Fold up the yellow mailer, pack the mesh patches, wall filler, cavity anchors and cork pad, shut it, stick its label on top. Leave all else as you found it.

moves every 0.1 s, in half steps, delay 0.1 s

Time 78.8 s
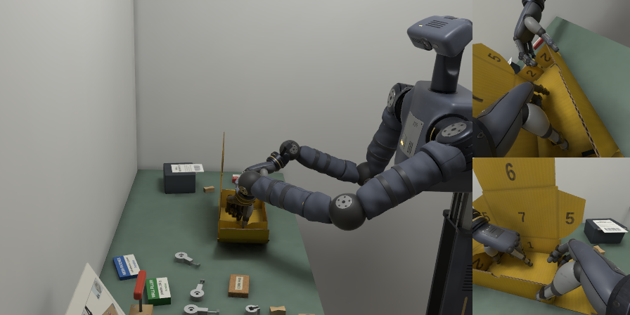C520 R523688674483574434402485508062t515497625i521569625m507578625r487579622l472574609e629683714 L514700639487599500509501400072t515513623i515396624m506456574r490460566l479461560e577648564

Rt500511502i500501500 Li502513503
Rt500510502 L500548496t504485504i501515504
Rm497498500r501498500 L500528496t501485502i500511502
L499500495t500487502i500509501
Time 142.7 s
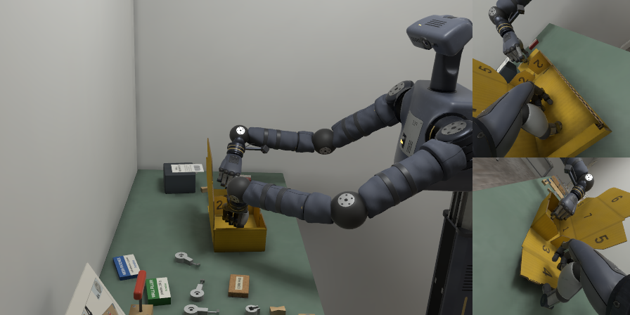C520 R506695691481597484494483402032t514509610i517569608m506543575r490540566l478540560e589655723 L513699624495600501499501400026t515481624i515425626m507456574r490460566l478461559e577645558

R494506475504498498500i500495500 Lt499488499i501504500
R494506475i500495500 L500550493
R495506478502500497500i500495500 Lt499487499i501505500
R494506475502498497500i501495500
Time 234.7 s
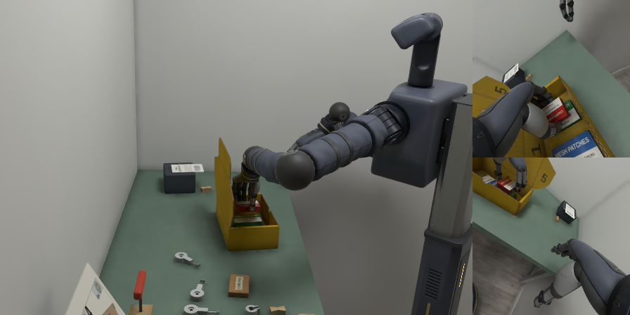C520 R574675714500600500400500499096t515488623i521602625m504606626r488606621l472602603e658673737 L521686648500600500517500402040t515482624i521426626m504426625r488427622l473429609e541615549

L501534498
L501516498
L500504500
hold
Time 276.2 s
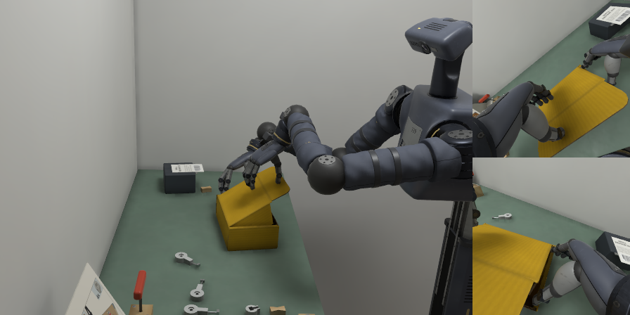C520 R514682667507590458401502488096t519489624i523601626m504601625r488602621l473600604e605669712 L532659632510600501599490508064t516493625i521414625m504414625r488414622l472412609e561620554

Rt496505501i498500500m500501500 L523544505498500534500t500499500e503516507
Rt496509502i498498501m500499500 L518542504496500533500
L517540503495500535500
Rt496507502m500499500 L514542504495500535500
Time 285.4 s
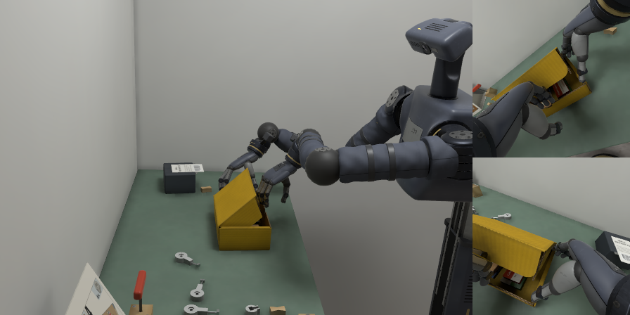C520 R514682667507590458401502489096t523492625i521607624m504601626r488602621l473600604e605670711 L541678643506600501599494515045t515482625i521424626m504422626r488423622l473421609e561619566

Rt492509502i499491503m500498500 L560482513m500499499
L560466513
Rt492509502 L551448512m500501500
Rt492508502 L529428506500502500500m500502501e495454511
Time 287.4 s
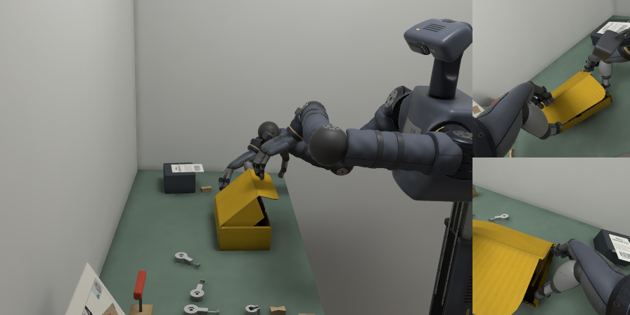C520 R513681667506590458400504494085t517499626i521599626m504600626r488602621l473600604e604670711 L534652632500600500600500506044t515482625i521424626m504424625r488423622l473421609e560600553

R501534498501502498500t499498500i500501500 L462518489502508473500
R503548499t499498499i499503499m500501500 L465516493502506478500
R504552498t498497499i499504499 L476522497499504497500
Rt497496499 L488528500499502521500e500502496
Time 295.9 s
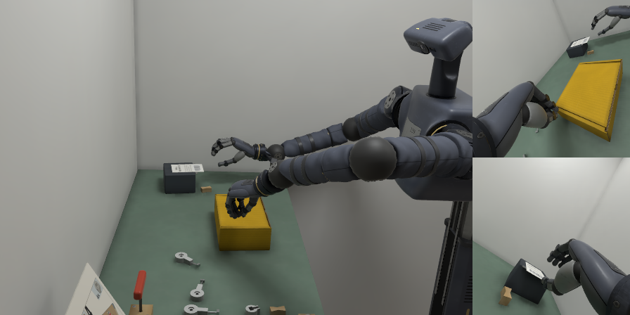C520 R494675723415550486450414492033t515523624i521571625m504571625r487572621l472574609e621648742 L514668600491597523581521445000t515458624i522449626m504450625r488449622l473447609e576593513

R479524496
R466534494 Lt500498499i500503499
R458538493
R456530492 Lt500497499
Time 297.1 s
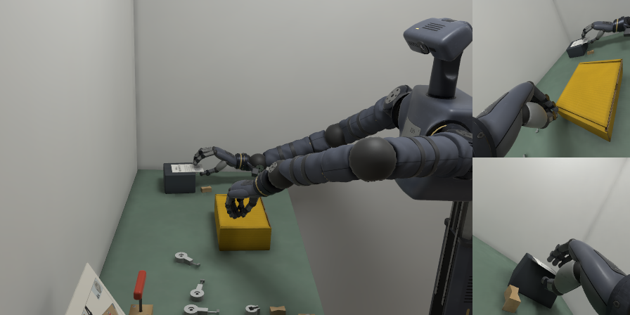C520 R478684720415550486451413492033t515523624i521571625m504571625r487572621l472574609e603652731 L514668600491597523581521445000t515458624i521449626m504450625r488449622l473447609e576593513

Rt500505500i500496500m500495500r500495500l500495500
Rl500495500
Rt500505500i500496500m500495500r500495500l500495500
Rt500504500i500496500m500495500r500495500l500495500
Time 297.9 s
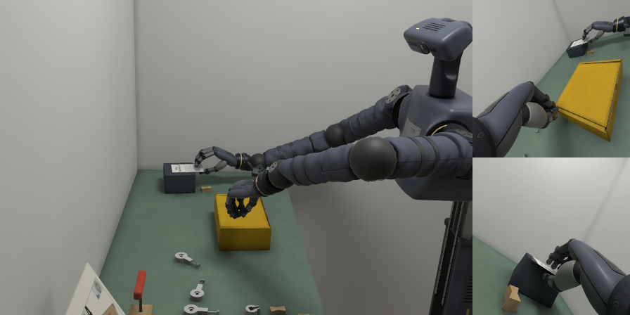C520 R478684720415550486451413492016t515531624i521564625m504561626r487562621l472564609e603652731 L514668600491597523581521445000t515458624i521449626m504450625r488449622l473447609e576593513

Rt500504500i500496500m500494500r500495500l500495500
Rt500505500i500496500m500494500r500495500l501495500
Rt500505500i500495500m500497499r500495500l501495500
Rt500505500i500495500m500500499r500495500l500495500
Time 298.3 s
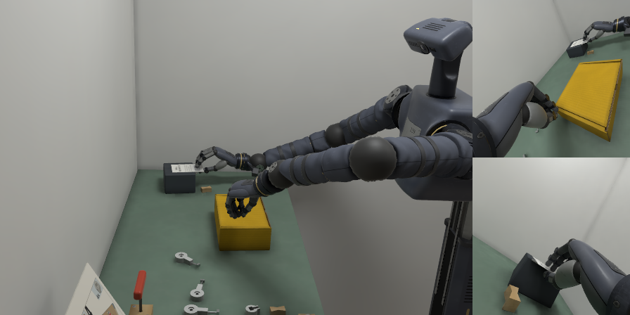C520 R478684720415550486451413492006t515536625i521559625m504555626r487556622l472558609e603652731 L514668600491597523581521445000t515458624i521449626m504450625r488449622l473447609e576593513

Rt500500499i500495500
Ri500495500
Rt500505498i500499499m500497499l500498500
Rt501511498i500498499m500497499
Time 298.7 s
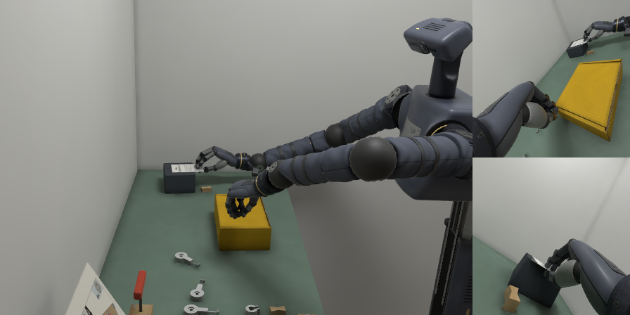C520 R478683720415550486451413492003t515537624i521554626m504555626r487552622l472553609e603652731 L514668600491597523581521445000t515458624i521449626m504450625r488449622l473447609e576593513

Rt501515496i499497498m500496499
Ri499494497m500496498r501498499
Rm501495497r501496498
Rt501509497m501494497
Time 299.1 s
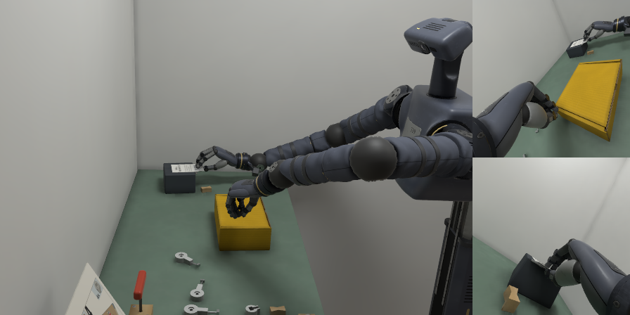C520 R478683720414550486451413492000t515541624i521555625m504555626r487553622l472551609e603652731 L514668600491597523581521445000t515458624i521449626m504450625r488449622l473447609e576593513

Ri500494498
Rm500495498r500497499
hold
R505498499
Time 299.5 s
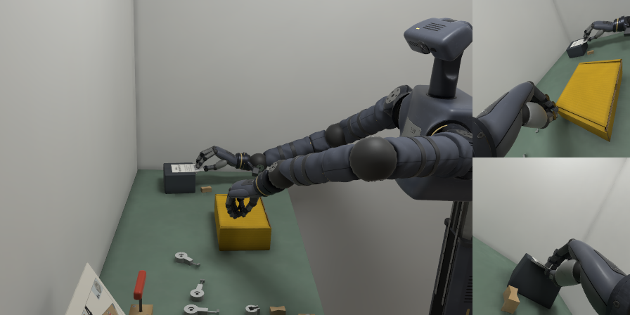C520 R478683720414550486451413492000t515541624i521554625m504555625r487553622l472551609e603651731 L514668600491597523581521445000t515458624i521449626m504450625r488449622l473447609e576593513

R516488500
R535482505
R553476509
R563466513
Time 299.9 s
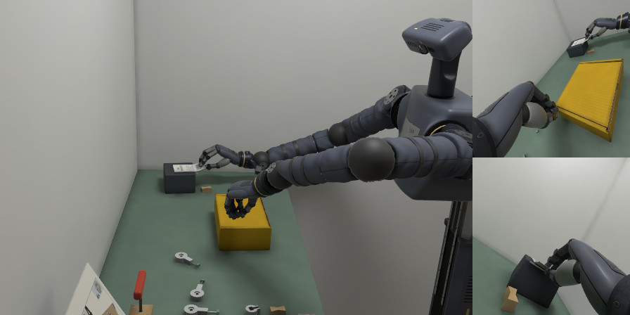C520 R482681721415550486450414492000t515542624i521554625m504553625r487552622l472551609e607651734 L513669600491597523581521445000t515458624i521449626m504450625r488449622l473447609e576593513

R563458513
R563450501e569476540
R560444485e569480533
R550448465e555502513 L501500498
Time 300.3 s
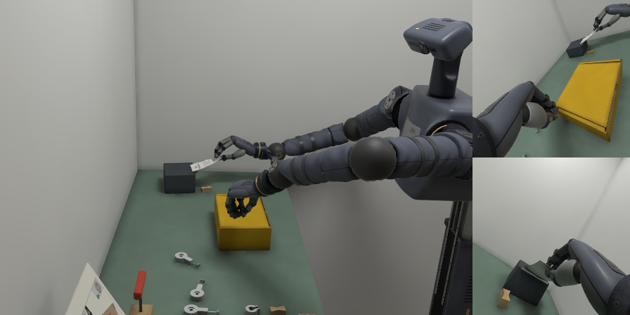C520 R496672722415550486450414492000t515542624i521554625m504553625r488550621l472551609e622648742 L514669600491597523581521445000t515458624i521449626m504450625r488449622l473447609e576593513

R531460449499502502500e539534486
R517470442e526560465
R510474441e516554463
R510472441e501512491
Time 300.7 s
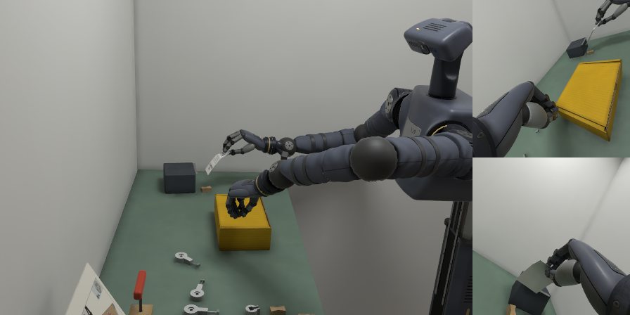C520 R502663711414550487451413493000t515542624i521554625m504553625r488550621l472551609e632654741 L514668600491597523581521445000t515458624i521449626m504450625r488449622l473447609e576593513

R510472441
R512476442502502501500
R513474428500502500500
R516470409
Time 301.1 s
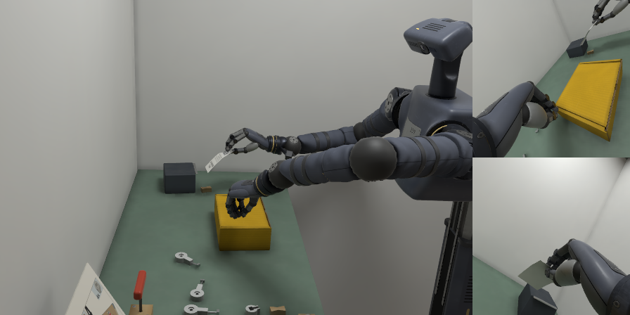C520 R505658698414549488451413493000t515542624i521554625m504553625r488550621l472551609e630652742 L514668600491597523581521445000t515458624i521449626m504450625r488449622l473447609e576593513

R519472397501502498500
R522478391501504498500
R520486390
R520494390500502500500e460554443
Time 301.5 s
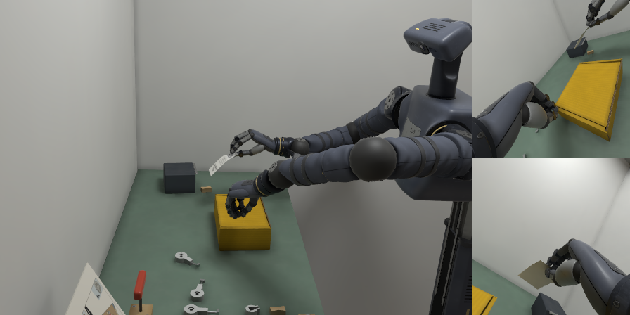C520 R509652676414550489450413494000t515542624i521554625m504553625r488550621l472551609e622651740 L514668600491597523581521445000t515458624i521449626m504450625r488449622l473447609e576593513

R520502390500502500500
R520510390500502500500
R520512390
R520514395500502500500
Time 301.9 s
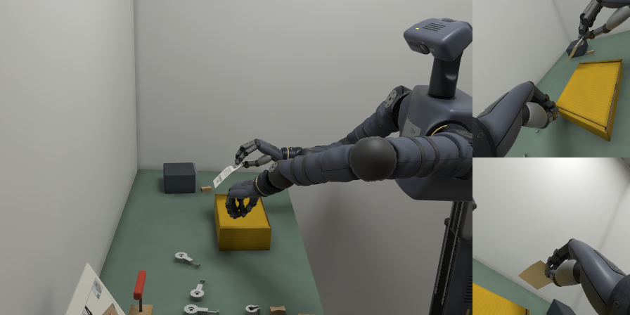C520 R513653653414550491450414495000t515542624i521554625m504553625r488550621l472551609e613663726 L514668600491597523581521445000t515458624i521449626m504450625r488449622l473447609e576593513

R517512412500502500500
R513508433
R507504462
R504502486
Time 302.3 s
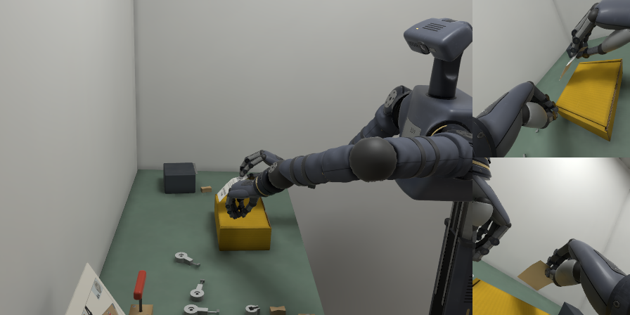C520 R516656635414550492450414495000t515542624i521554625m504553625r488550621l472551609e608672711 L514668600491597523581521445000t515458624i521449626m504450625r488449622l473447609e576593513

hold
hold
hold
hold
R508516502 L495502516496514500500
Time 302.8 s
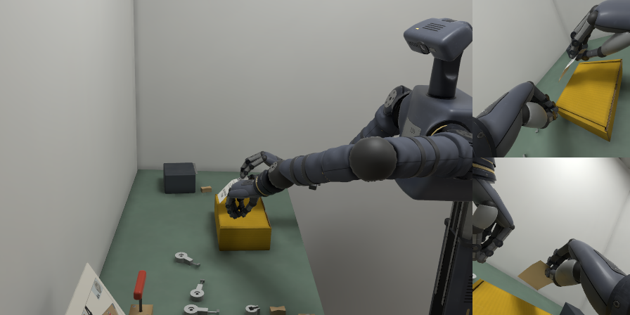C520 R516656635414550492450414495000t515542624i521554625m504553625r488550621l472551609e608673709 L514668600491597523581521445000t515458624i521449626m504450625r488449622l473447609e576593513

R517530503 L489504533490526501500
R518536504 L484500537489528503500e470426587
R514532504t502507498 L481498531490522505500e479462562
R513532501 L482498526490520505500e486522515
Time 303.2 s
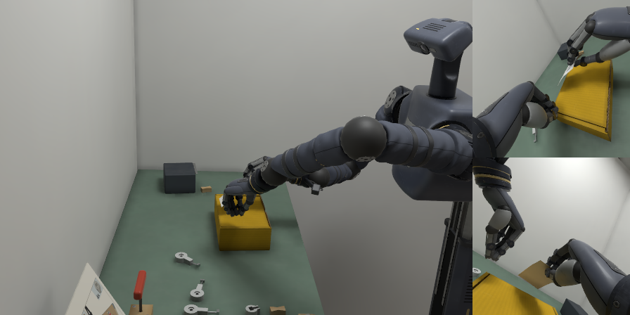C520 R519661635414550492450413495000t515542624i521554625m504553625r488550621l472551609e611674710 L512669605494598519572518432000t515458624i521449626m504450625r488449622l473447609e572583525

R513534498 L486502527490526501500
R513540498500502500500 L485504528488532500500
R515540502 L483502536486534503500
R520538505 L483502543486534503500
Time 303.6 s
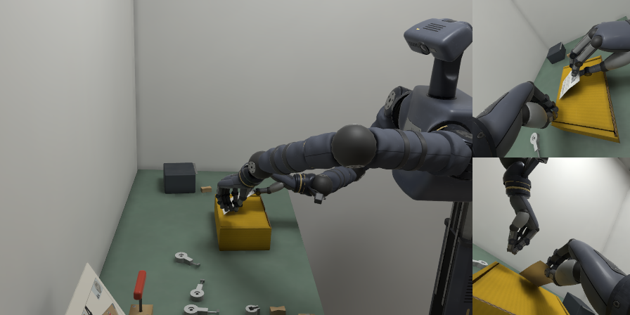C520 R522668635414550492450413495000t515542624i521554625m504553625r488550621l472551609e616676710 L508669611494599512558513419000t515458624i521449626m504450625r488449622l473447609e568593527

R520534505 L484500542488532504500
R516532500 L487502537489528503500
R508518498 L491508537493518503500
L495512546e487506544
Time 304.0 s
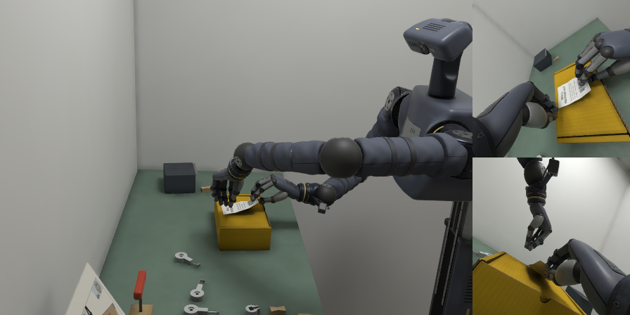C520 R525676636414550492450413496000t515542624i521554625m504553625r488550621l472551609e620677711 L505670619494600504537506407000t515458624i521449626m504450625r488449622l473447609e564602536

L496518556e485508552
Re503500499 L497524562e487512555
L500534549
L501540529
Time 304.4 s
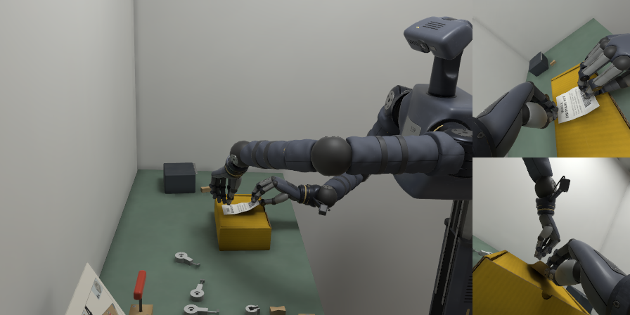C520 R526676636414550492450413496000t515542624i521554625m504553625r488550621l472551609e621677710 L504674631493600503534505406000t515458624i521449626m504450625r488449622l473447609e561604546

L500536512
R499500497 L502532504
L500524500
L500528500t501492497i500505498m500502499
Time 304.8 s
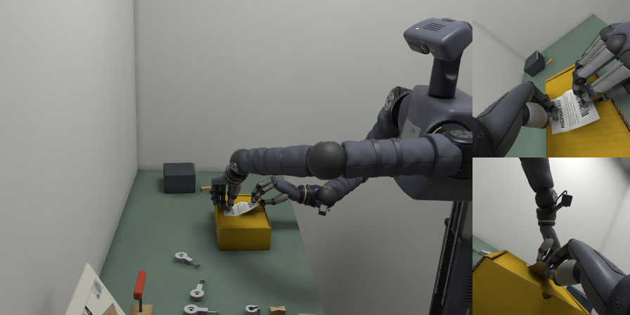C520 R526676636414550492450413496000t515542624i521553625m504553625r488550621l472551609e621677710 L504681635493600504534506406000t515458624i521449626m504450625r488449622l473447609e560609551

L500530500t502479490i499513494m500506497
Lt504468482i498519490m501509495
Rt501509497m500495498 Lt505468482
Li497516492
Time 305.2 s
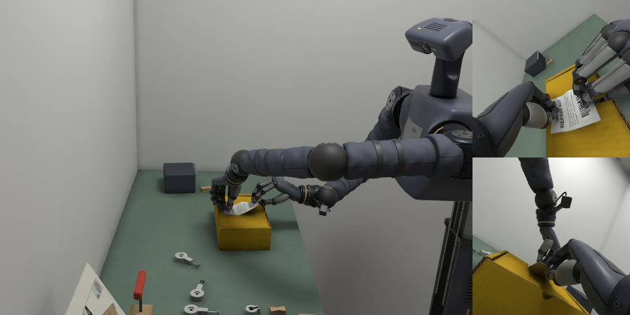C520 R526676636414550492450413496000t515541624i521553625m504553625r488550621l472551609e621677710 L504681635492600504534507406000t514455622i522452625m504451624r488449622l473447609e560610551

Rt500506498i500497499m500497498 Lt506470484i498517492
Rt500502499i500499499m500499499 Lm499509495
Rt500499500i500501500m500501500r500501500l500501500 L499528495497500498500
Rt500498500i500502500m500502500r500503500l500503500 L500528496
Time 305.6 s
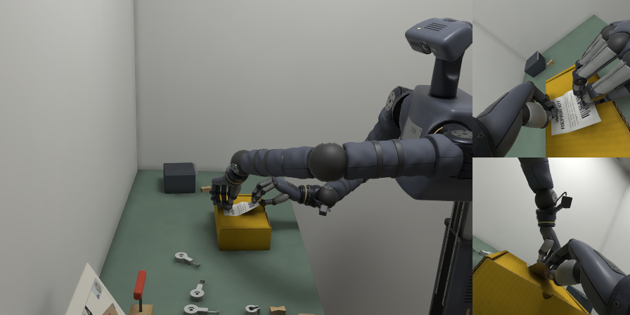C520 R526676636414550492450413496000t515541624i521553625m503553625r488550621l472551609e621677710 L504681635492600505534507406000t514454622i521452625m506450625r488449622l473447609e560610551

Rt500497500i500504500m500504500r500504500l500504500 Lt506473485i498516492m499508495
Rt500496500i500505500m500505500r500505500l500505500 Lt506474486i498515492m499508496
Rt500492500i500507501m500507501r500509500l500508500 Lt505475486i498514493
Rt500492500r500509501l500508500 Lt505483491i500510496m501505498
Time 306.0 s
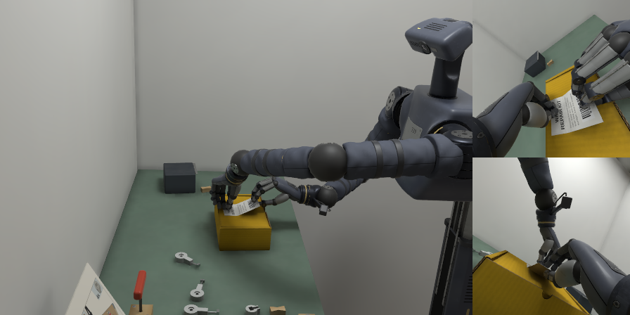C520 R526676636414550492450413496005t515537625i521557624m503557625r488554621l472555609e621677710 L504681636493600505534507406000t512453622i521452625m503450624r488449622l473447609e560610551

Rt500493499l500508500 Lt503490494i500506497m501502499
Rt499495499 Lt502496497i500502499m500501500
Ri500501500 Lt500504500i499496501m499498501
Rt499499500
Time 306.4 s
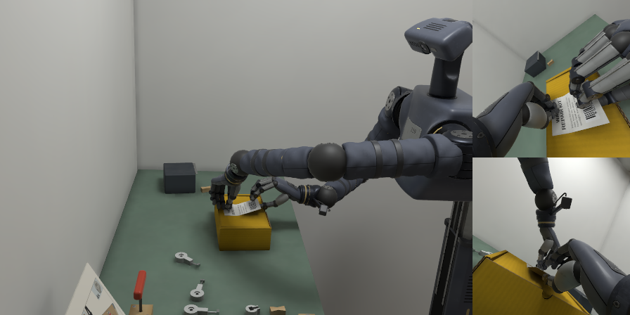C520 R526676636414550492450413496018t516528624i521562625m503562626r488563622l472565609e621677710 L504681636493600505535507406000t513454621i523453624m503451624r488449622l473447609e560610551

Rt499501500
R502502501t499502500 Lt500501500i501497502m500498502
R506504501t500503500 Lt500501500
R512504503
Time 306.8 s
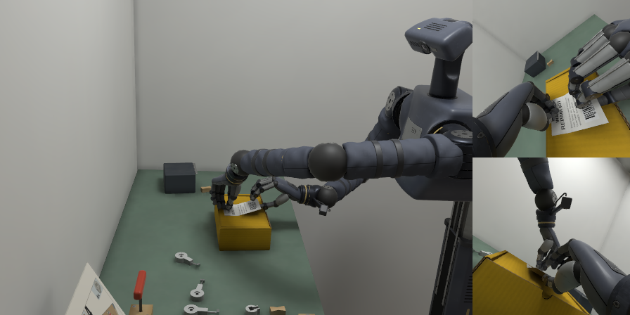C520 R526676636414550492450413496019t515528624i521562625m503562626r488563622l472565609e621677710 L504681636492600505534507406000t512456621i522453624m503450624r488449622l473447609e560610551

R518502502t499503500 Lt500501500i501496502
R523502500
R528502501t500503499 Lt500501500m499497502
R524498503 Lt501494498i501499500m499499501
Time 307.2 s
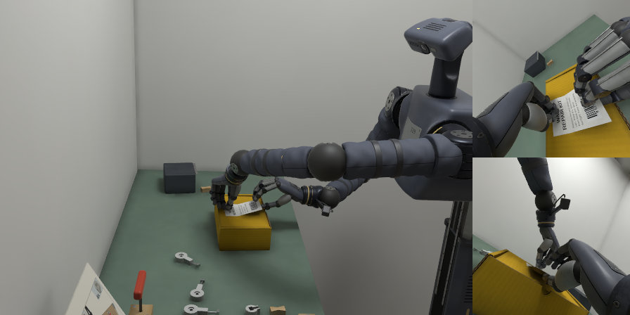C520 R529677636414550493450413496017t514530625i521562625m503562626r488563622l472565609e623677711 L504681636493600505534507406000t512458621i522454624m503451624r488449622l473447609e560610551

R512498503t501500500 Lt503481492i499506497m500503499
R503500499 Lt505470485i498513493m501506497
Lt506470484i498512493m501506497
Lt506473485i499512493
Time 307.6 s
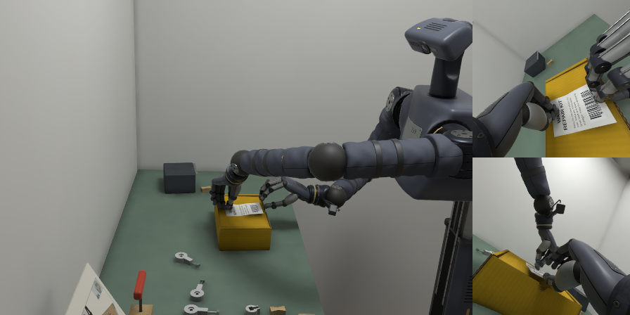C520 R533676637414550492450413496016t515531624i521562625m503562626r488563622l472565609e626677712 L504681636492600504534507406000t512454621i522455624m503452623r488449622l473447609e560610551

R495502501 Lt508474486i502513493
R495500504t500496500i500504500m501505499r500504500l501504500 L497522493t509474486
R500492516t500488500i500512500m501513499r500513500l500512500 L495504492m503508497
R503482533t500480500i500520500m500516500r500520500l499518500 L499486495t509473486i501514493m503509496
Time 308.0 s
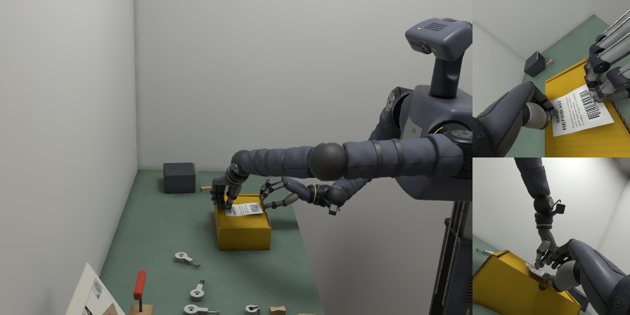C520 R533676637414550492450413496017t515530624i521563625m504563626r488563622l472566609e626677713 L504681636493600504534507406000t510452620i518455623m502450624r488449622l473447609e560610551

R502478550501500494500t500481500i500519500m500518500r500517500l500516500 L514482499498502499500t509474486e498472492
R500480558502500489500m500512500r500512500l501509500 L535490505t507478488i501512494m502509496
R497482566501500487500 L531508503500500500500t505486492i501508496m501507497
R493486569499500486500l501502500 L514522499t503494496i502503499m501505499
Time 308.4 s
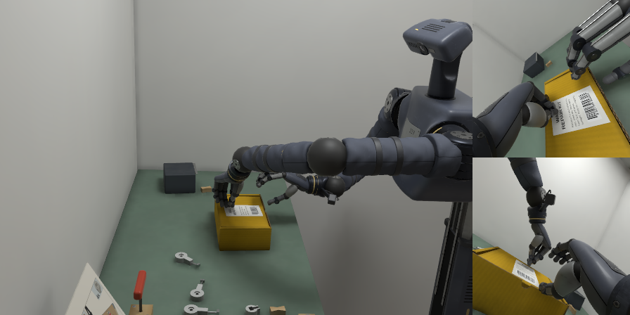C520 R533672646416554493447416495059t515510624i521584625m504583625r487584622l472585609e627672722 L507679635493600503534505406000t512450621i520454624m503448625r488449622l473447609e560606550

R489488568502500485500l500502500 L503526499t502503500i502498501m500502500
R489490568503500483500 L498516499t500507501i500495502m500501500
R489488568500500484500 L501502498m500499501
R490488566500500484500 L504486498t500504501
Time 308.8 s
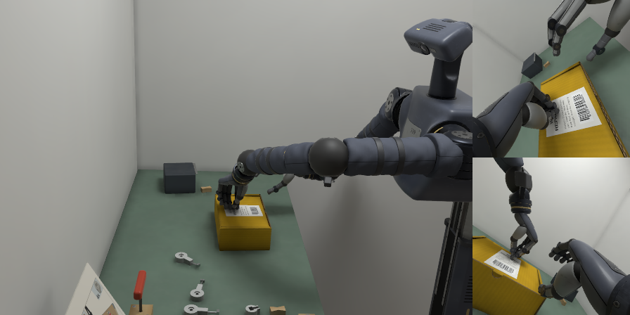C520 R532670659421561493439421494062t515508624i521586625m504585625r487586622l473588609e628660735 L509681636493600504534506406000t513452621i523453624m503450624r488449622l473447609e560606549

R492490556501500487500 L519484500
R494492541502500489500 L534492502t500504501i501497501e502468492
R498496522 L529510502e501484498
L513522501e500506500
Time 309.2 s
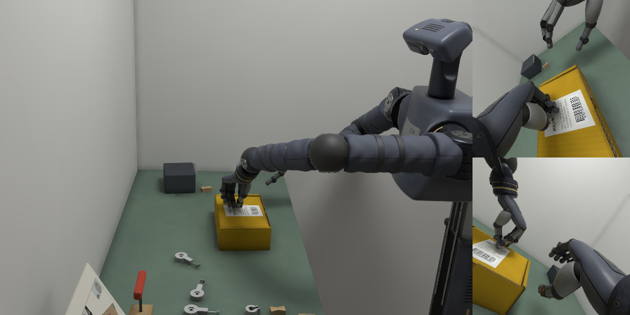C520 R531668673429570493430429494062t515508624i521586625m504585625r487586622l473588609e629647744 L513679636494600503534505406000t513454620i523451625m503449625r488449622l473447609e561602548

L503526499t499503501e500510504
Le500508500
L499502497
L504488498
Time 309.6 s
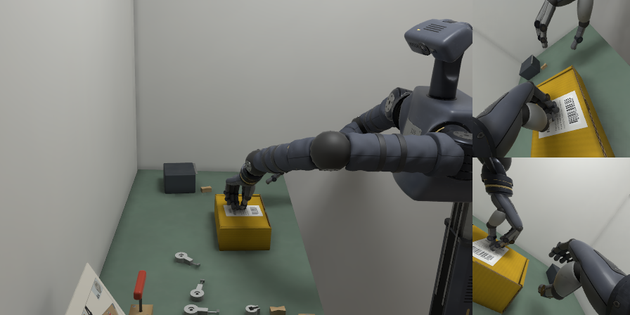C520 R531668674430571493430429494062t515508624i521586625m504585625r487586622l473588609e629646745 L515681636493600504534506406000t513456621i524451625m503450625r488449622l473447609e561603548

L519484500t499501500
L534490502t499500500i499501500
L528510503t499495498i498504499m500502499e501500494
L515524502t501482492i497511495m501506497e499520497
